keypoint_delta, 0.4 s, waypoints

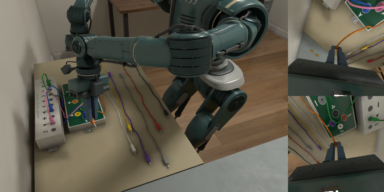R -256 510 834, -11 99 11, -98 -9 -18, 10. L -161 494 505, -2 94 -33, 65 26 71, 10. Base. Camera 634, 0 64 77, 100 1 0

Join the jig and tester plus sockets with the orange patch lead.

R489475494498495416516497424 L472467517428497529452501536 B500500500
